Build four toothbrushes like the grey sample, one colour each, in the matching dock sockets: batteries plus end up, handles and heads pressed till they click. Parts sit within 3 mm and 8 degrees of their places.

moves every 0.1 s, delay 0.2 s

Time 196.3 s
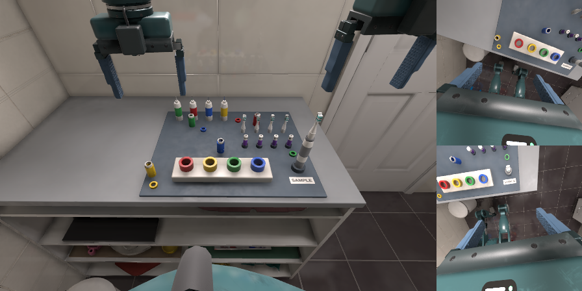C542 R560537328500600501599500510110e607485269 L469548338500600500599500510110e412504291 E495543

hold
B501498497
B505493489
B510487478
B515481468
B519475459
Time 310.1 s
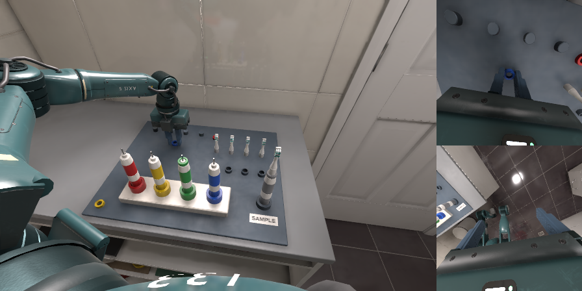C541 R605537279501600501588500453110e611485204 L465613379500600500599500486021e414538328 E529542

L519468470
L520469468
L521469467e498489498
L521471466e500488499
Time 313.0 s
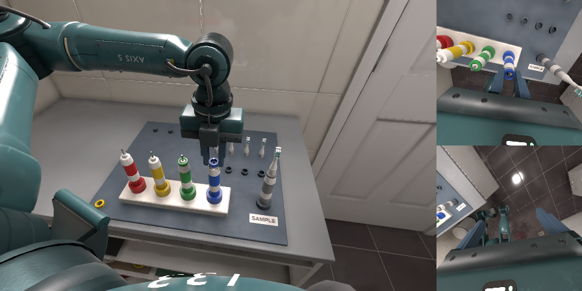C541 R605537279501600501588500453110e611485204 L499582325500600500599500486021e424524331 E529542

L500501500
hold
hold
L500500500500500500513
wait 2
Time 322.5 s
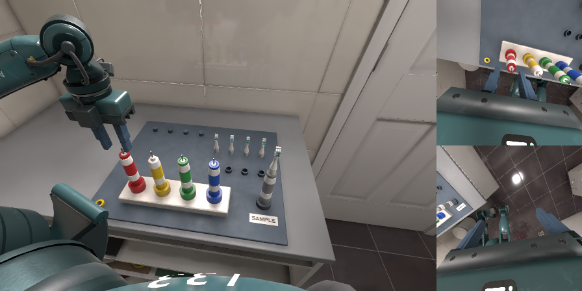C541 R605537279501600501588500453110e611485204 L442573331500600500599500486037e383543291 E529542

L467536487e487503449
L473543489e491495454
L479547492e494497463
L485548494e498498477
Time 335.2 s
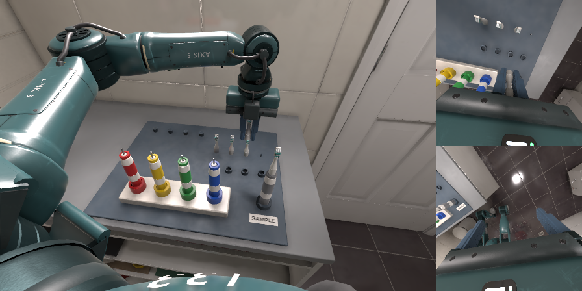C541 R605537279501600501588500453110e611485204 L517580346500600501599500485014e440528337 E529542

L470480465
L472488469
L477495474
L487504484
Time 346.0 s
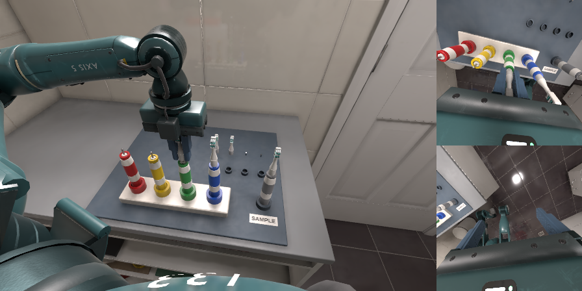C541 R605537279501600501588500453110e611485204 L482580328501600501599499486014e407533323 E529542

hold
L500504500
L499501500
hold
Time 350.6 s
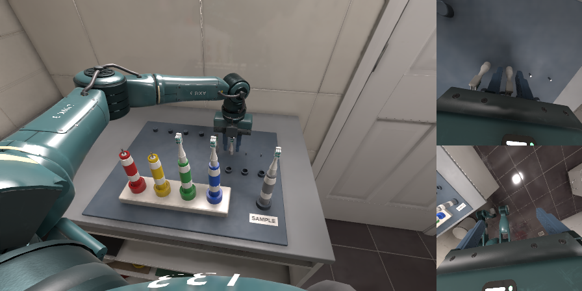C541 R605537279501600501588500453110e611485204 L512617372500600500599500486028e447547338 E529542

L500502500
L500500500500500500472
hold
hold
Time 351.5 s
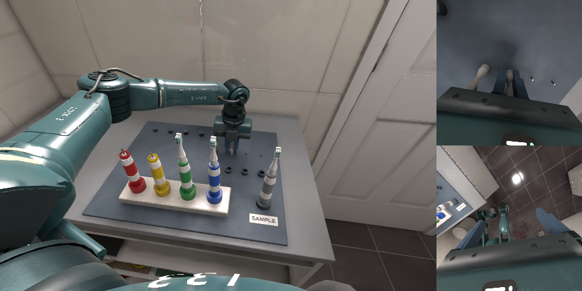C541 R605537279501600501588500453110e611485204 L512618372500600500599500486014e447548338 E529542

L500483500
L499478500e498486501
L495468496
L490460491
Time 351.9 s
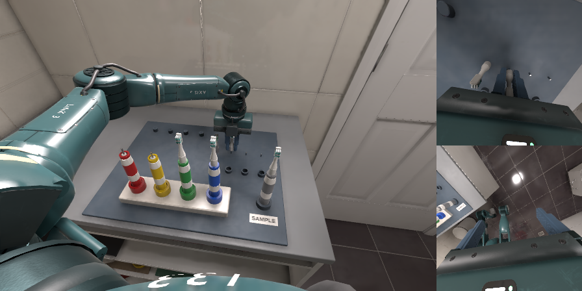C541 R605537279501600501588500453110e611485204 L512611372500600500599500486014e446544338 E529542

L481459484
L473462476
L469467472
L467469471
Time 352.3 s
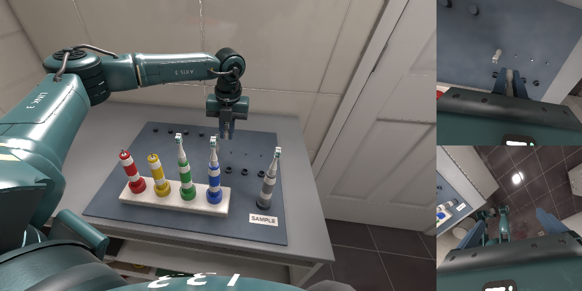C541 R605537279501600501588500453110e611485204 L504594365500600501599500486014e434536336 E529542

L465471470
L464473469
L463475468
L463477468
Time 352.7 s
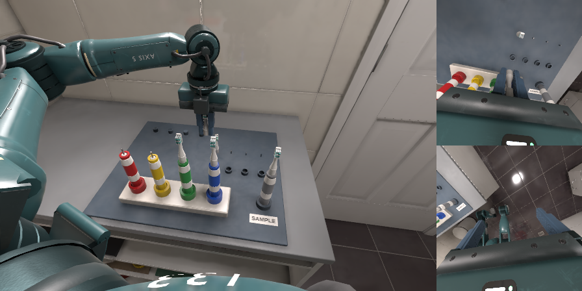C541 R605537279501600501588500453110e611485204 L489581352500600501599500486014e418533330 E529542

L462479467
L463481467
L466487470499500500500
L470494474
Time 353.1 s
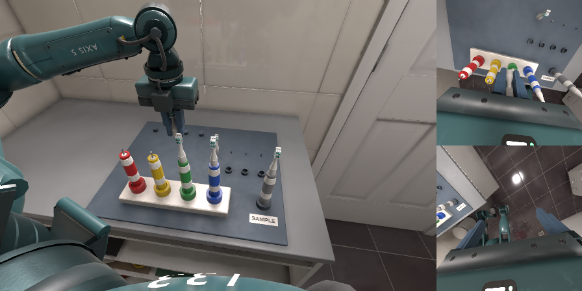C541 R605537279501600501588500453110e611485204 L471570336500600501599500486014e402533319 E529542

L481503484
L492509493
L498508498
hold
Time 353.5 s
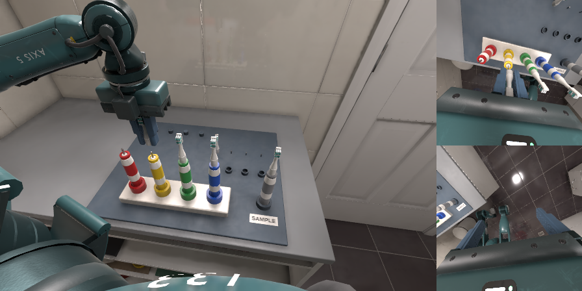C541 R605537279501600501588500453110e611485204 L464572330500600500599500486014e394535310 E529542

hold
hold
hold
L500506500
L501512500
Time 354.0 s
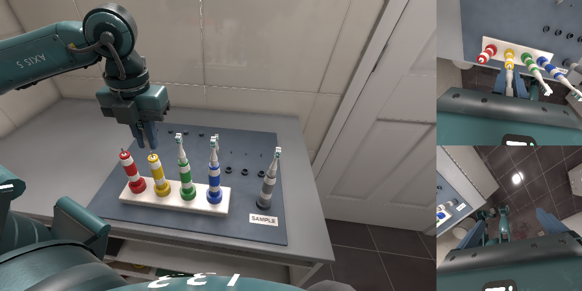C541 R605537279501600501588500453110e611485204 L464572330500600500599500486014e394535310 E529542

L500512500
L500509501
L500511500
L500513500
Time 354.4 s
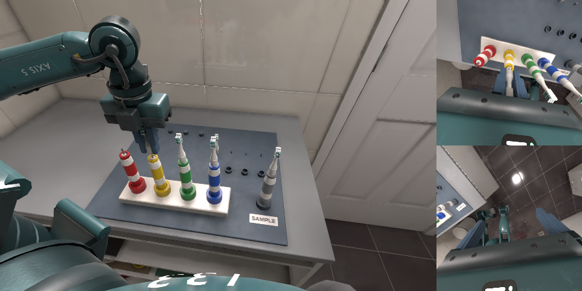C541 R605537279501600501588500453110e611485204 L465577330500600500599500486014e393536310 E529542

L500514500
L499512500
L499510500
hold
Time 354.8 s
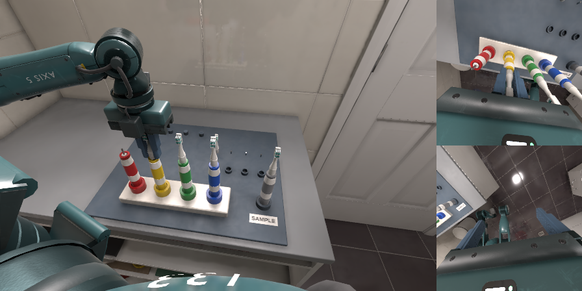C541 R605537279501600501588500453110e611485204 L465580330500600500599500486014e393537309 E529542

L500505500
L500502500
hold
hold
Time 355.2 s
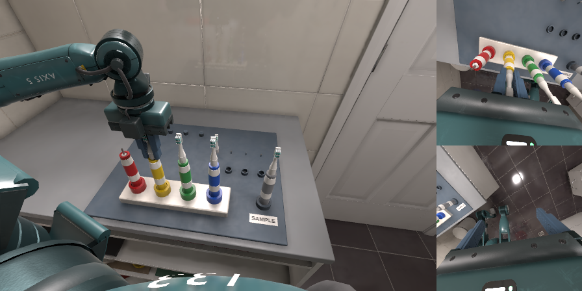C541 R605537279501600501588500453110e611485204 L465580330500600500599500486014e393537309 E529542

hold
L500502500500500500514
hold
hold
hold
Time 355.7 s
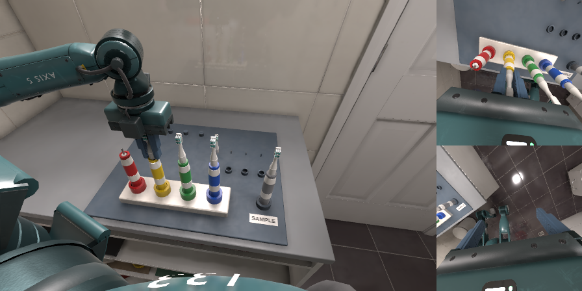C541 R605537279501600501588500453110e611485204 L465581330500600500599500486028e393537309 E529542

L500495500
L500488500
L500476500
L500464500
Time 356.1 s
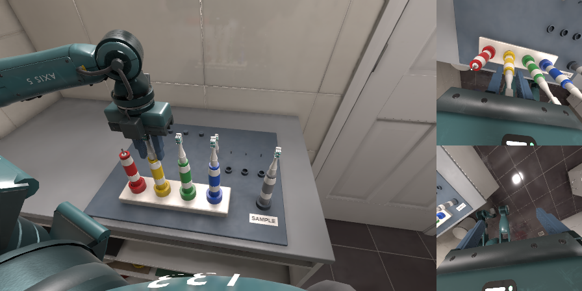C541 R605537279501600501588500453110e611485204 L465579330500600500599500486028e393537309 E529542

L500459500e508488507
L500459500e507487507
L503469504e508488508
L509485511e513491512
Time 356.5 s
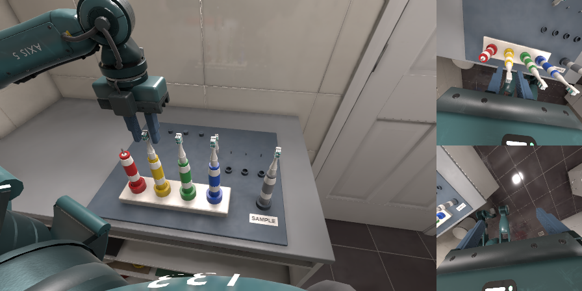C541 R605537279501600501588500453110e611485204 L465564330500600500599500486028e396532312 E529542

L517501520
L524513529
L527520533
L527524534
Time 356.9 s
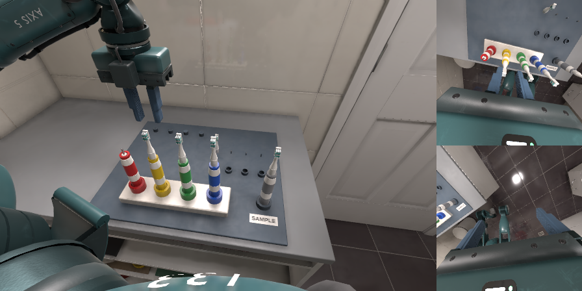C541 R605537279501600501588500453110e611485204 L470559337500600500599500486028e403529319 E529542

L527527534
L527528533
L527529532e527502516
L526530532
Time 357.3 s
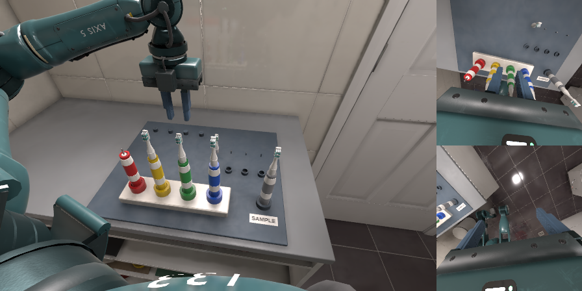C541 R605537279501600501588500453110e611485204 L483571353500600499599500486028e414531327 E529542

L525531532
L525532531
L523533528
L519532523
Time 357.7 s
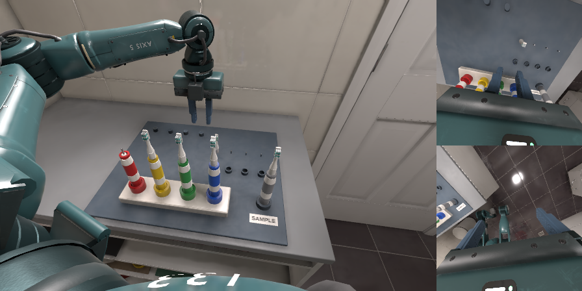C541 R605537279501600501588500453110e611485204 L493583365500600499599500486028e427534334 E529542

L513527516
L506520508
L501512503
L500505501
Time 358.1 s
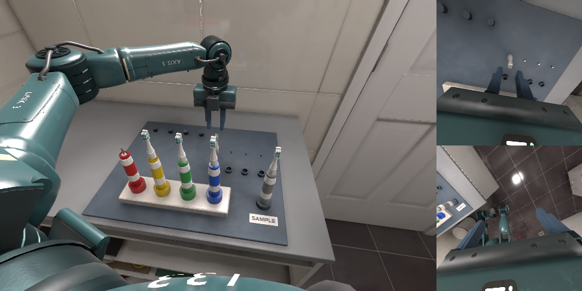C541 R605537279501600501588500453110e611485204 L500596374500600499599500486028e435538337 E529542

L500501500
hold
hold
hold
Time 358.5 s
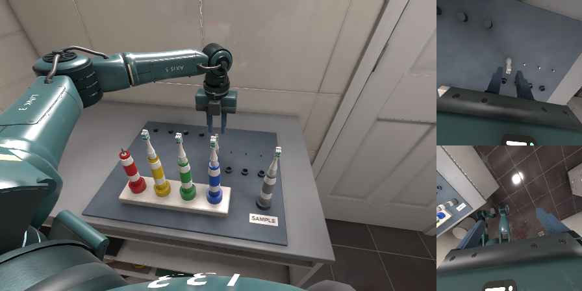C541 R605537279501600501588500453110e611485204 L500597374500600500599500486028e435539337 E529542

L499504502
L499508503
L499511502
L500514501
L500522501
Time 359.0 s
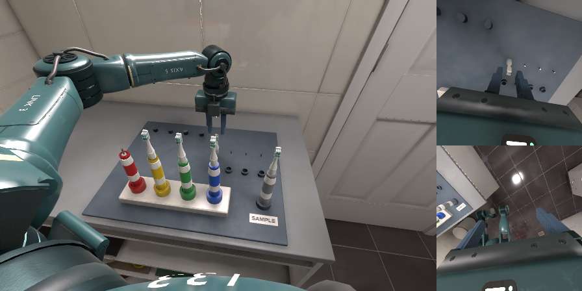C541 R605537279501600501588500453110e611485204 L500599375500600500599500486028e435540337 E529542

L500530500
L499532500
L500528500
L501520500
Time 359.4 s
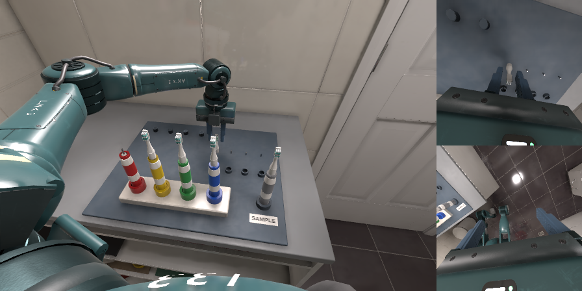C541 R605537279501600501588500453110e611485204 L500612375500600500599500486028e436545337 E529542

L500513500
L499507500
L500502500
hold
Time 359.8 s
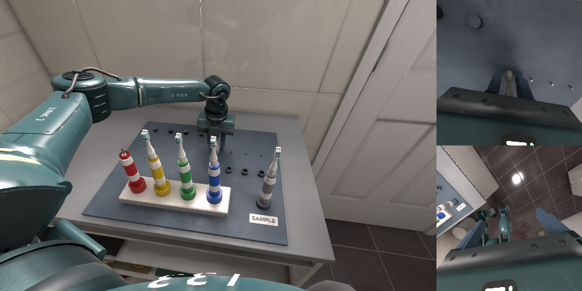C541 R605537279501600501588500453110e611485204 L500618375500600500599500486028e437547337 E529542

L500499500500500500472
hold
hold
hold
hold
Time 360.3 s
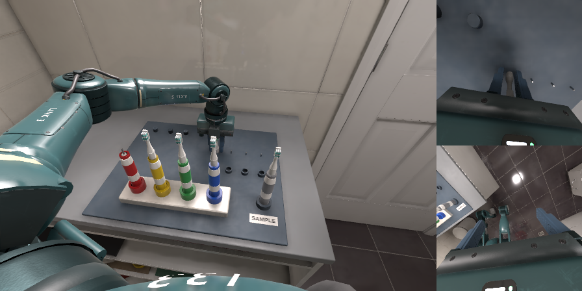C541 R605537279501600501588500453110e611485204 L500618375500600500599500486015e437547337 E529542

hold
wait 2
L499495500
L499489500
L497483499e496490500
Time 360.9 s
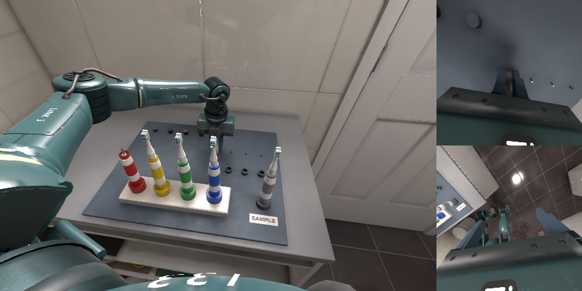C541 R605537279501600501588500453110e611485204 L500618375500600500599500486014e437547337 E529542

L494479496e492488499
L486473488e479487495
L477469481e468485491
L470467476
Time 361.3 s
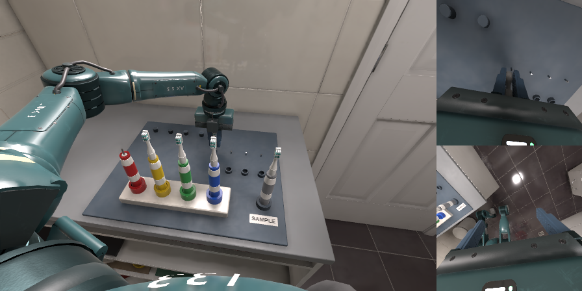C541 R605537279501600501588500453110e611485204 L497608373500600500599500486014e432543336 E529542

L467467473
L466468472
L466469472
L466470472
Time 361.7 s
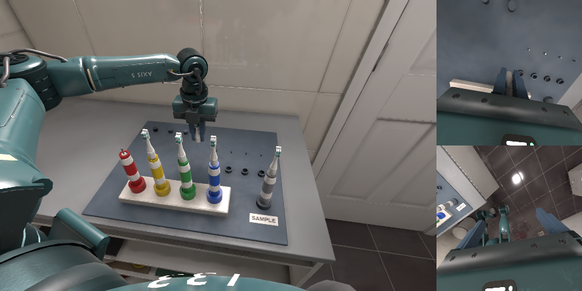C541 R605537279501600501588500453110e611485204 L483594361500600501599500486014e415537328 E529542

L464471471
L464472471
L464473471
L463474471
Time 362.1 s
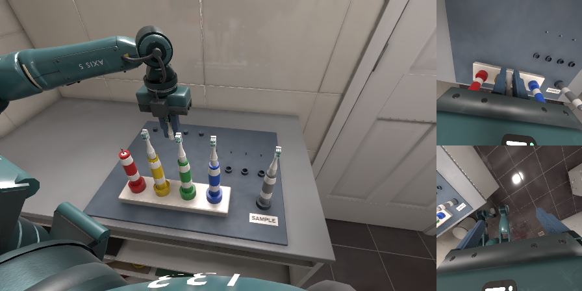C541 R605537279501600501588500453110e611485204 L468581349500600501599500486014e400535317 E529542

L463476470
L466482473
L472489477
L482500486
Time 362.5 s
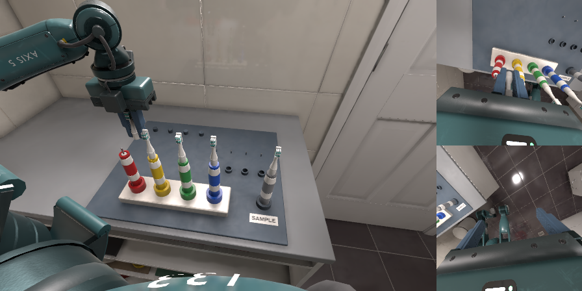C541 R605537279501600501588500453110e611485204 L451570335500600501599500486014e388537302 E529542

L492508494
hold
L500502500
hold
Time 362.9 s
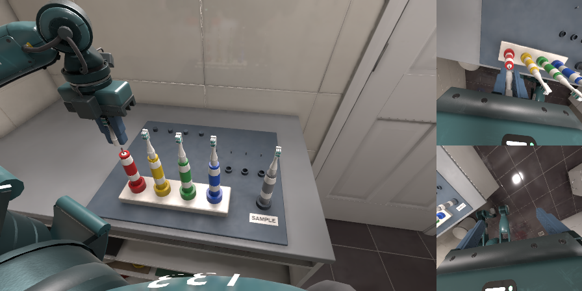C541 R605537279501600501588500453110e611485204 L447572332500600500599500486014e385539296 E529542

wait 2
L500503502
L501505504
L501507503
L500508502
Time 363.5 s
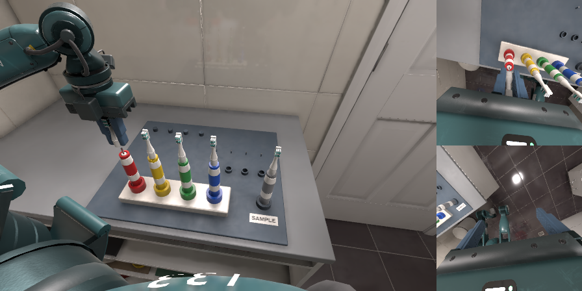C541 R605537279501600501588500453110e611485204 L447573334500600500599500486014e385539297 E529542

L500508501
L500508500
L500510500
L500513500
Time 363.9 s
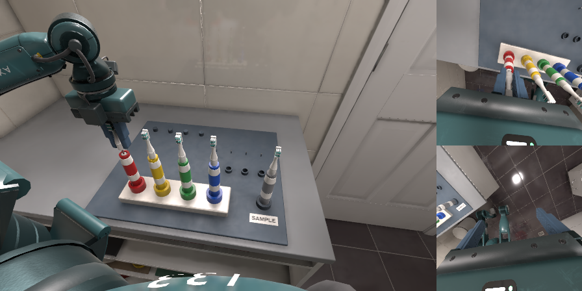C541 R605537279501600501588500453110e611485204 L447576334500600500599500486014e385539296 E529542

L500514500
L500512500
L499510500
L499508500
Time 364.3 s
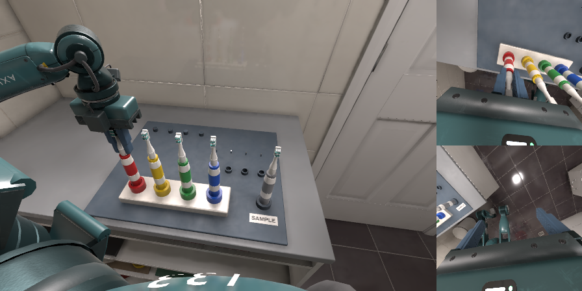C541 R605537279501600501588500453110e611485204 L448580334500600500599500486014e384539296 E529542

L499505500
L500503500
L500502500
hold
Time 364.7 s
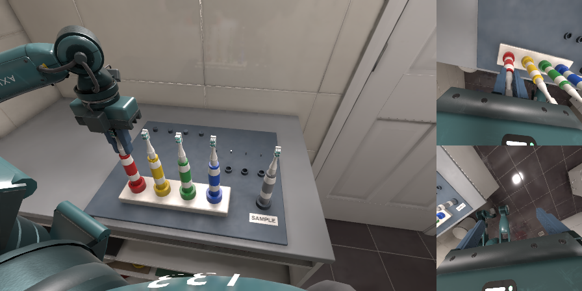C541 R605537279501600501588500453110e611485204 L448580334500600500599500486014e384539295 E529542

hold
L500502500500500500514
hold
hold
hold
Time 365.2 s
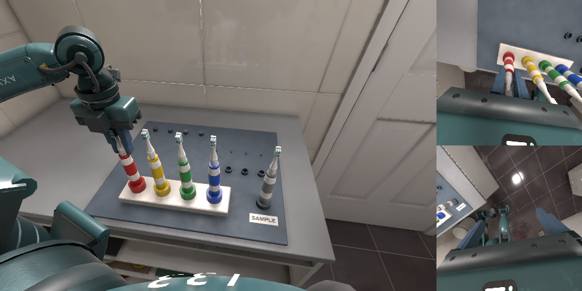C541 R605537279501600501588500453110e611485204 L448580334500600500599500486028e384539295 E529542

L500495500
L500487500
L500474500
L500461500
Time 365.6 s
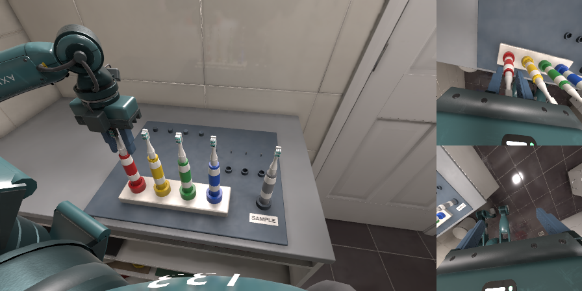C541 R605537279501600501588500453110e611485204 L448578334500600500599500486028e385539296 E529542

L500464500
L500482500
hold
hold
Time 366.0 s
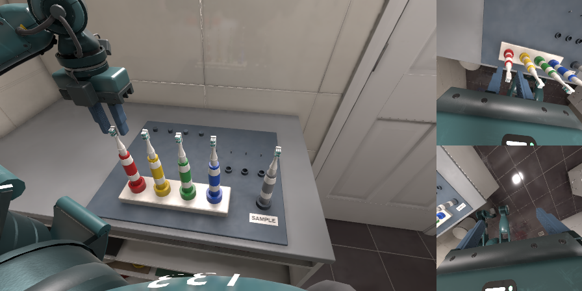C541 R605537279501600501588500453110e611485204 L447565334500600500599500486028e386538299 E529542

L500500500e500497499
Le500496498
hold
hold
Le501501501
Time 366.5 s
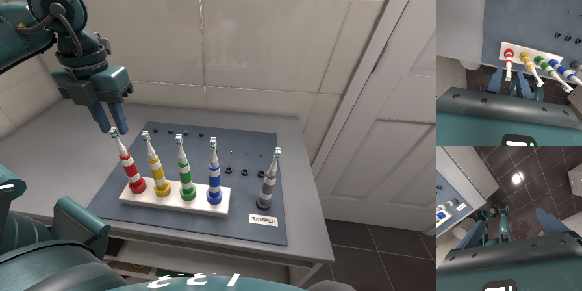C541 R605538279501600501588500453110e611485204 L447566334500600500599500486028e386538299 E529542

Le501499501
Le500499500
Le500499500
Le500500500
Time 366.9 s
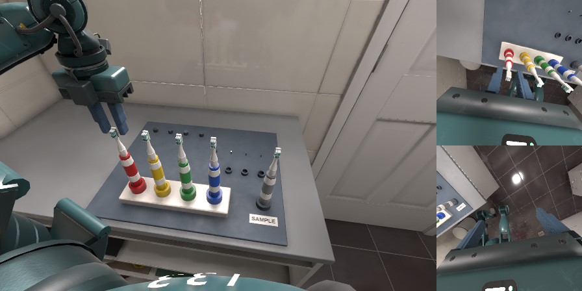C541 R605538279501600501588500453110e611485204 L447565334500600500599500486028e386538299 E529542

Le501500500
Le501500500
Le501499500
Le501499500
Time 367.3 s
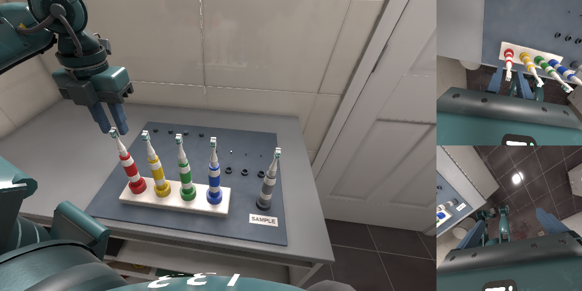C541 R605538279501600501588500453110e611485204 L447565334500600500599500486028e386538299 E529542

Le500499500
Le501500500
Le501500500
Re499500500 Le496467487
Le499418467
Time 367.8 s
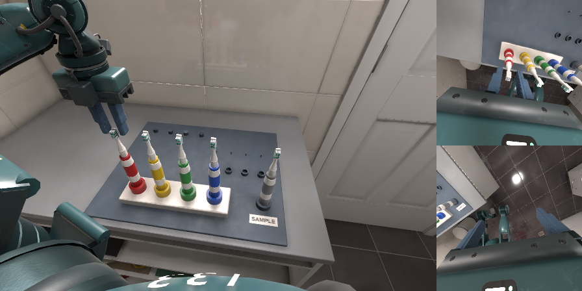C541 R605538279501600501588500453110e611485204 L447566334500600500599500486028e386538299 E529542

Le504402463
Le513390467
L509487505503505505532e523386474
L508471507e527399479
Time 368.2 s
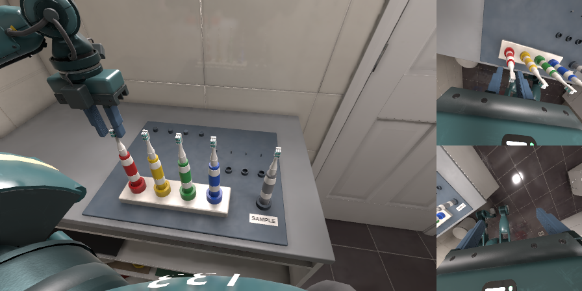C541 R605537279501600501588500453110e611485204 L444567332505600498600495492028e383528289 E529542

L501455508e526421483
L483452508e514458481
L462467507e497494478
L450483507e490509478
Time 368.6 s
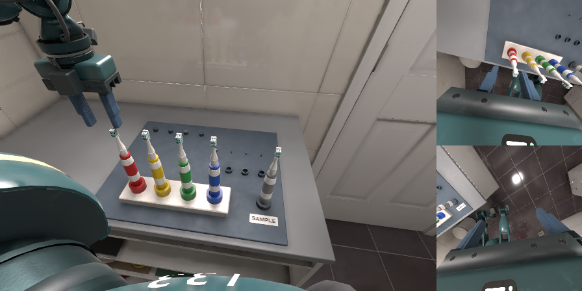C541 R605538279501600501588500453110e610485204 L441552335499600500599501486060e388502280 E529542

L451491506499500500500e492508482
L461496505e495505487
L472499503
L485501502
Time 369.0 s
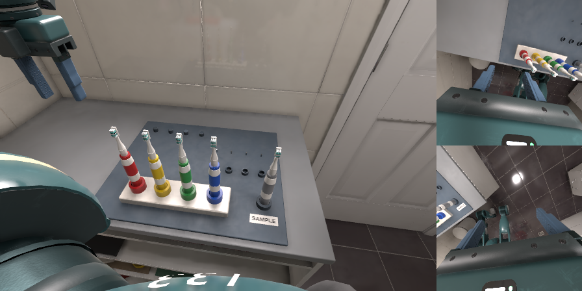C541 R605537279501600501588500453110e611485204 L423547337501600500599499486060e386504272 E529542

L495501501
hold
hold
hold
